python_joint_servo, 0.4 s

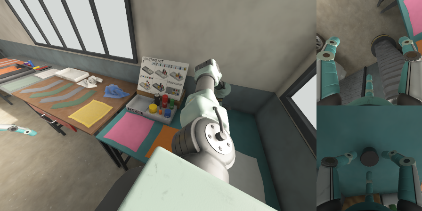R joints 114 77 119 63 39 58 -12, -4 -777 50, 0 0 -100, 62 79 0, 67, tips 0 -42 147, 36 21 146, -36 21 147. L joints 106 14 -92 75 -115 118 -69, 550 46 348, 0 0 -100, 0 -100 0, 142, tips 0 82 147, 71 -41 147, -71 -41 147. Torso joints 442. Base. Head -60 42. Camera 67 -76 664, 37 -64 -67, -87 -50 0
right.servo_j([1.983, 1.340, 2.069, 1.096, 0.685, 1.007, -0.205])
right.gripper.move(0.067)
right.move_thumb(0.000, -0.042, 0.147)
right.move_index(0.036, 0.021, 0.146)
right.move_middle(-0.036, 0.021, 0.147)
left.servo_j([1.856, 0.246, -1.602, 1.303, -2.011, 2.066, -1.198])
left.gripper.move(0.142)
left.move_thumb(0.000, 0.082, 0.147)
left.move_index(0.071, -0.041, 0.147)
left.move_middle(-0.071, -0.041, 0.147)
torso.move(0.442)
base.move(0.000, 0.000, 0.000)
head.move(-1.047, 0.732)

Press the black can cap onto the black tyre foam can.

right.servo_j([1.941, 1.396, 2.211, 1.046, 0.597, 0.932, -0.119])
right.gripper.move(0.068)
right.move_index(0.037, 0.021, 0.147)
right.move_middle(-0.037, 0.021, 0.147)
